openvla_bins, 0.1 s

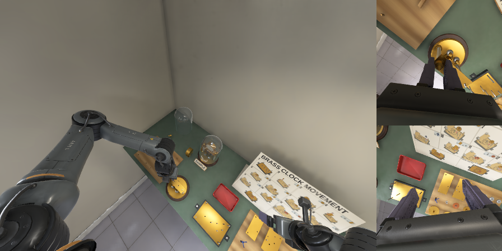R 341 367 499, 6 36 93, 97 18 -13, 94. L -99 287 711, 0 59 81, 98 14 -10, 22. Base. Camera 880, 0 -59 -81

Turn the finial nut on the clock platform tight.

128 128 128 128 128 128 255 128 128 128 128 103 94 61 128 128 128
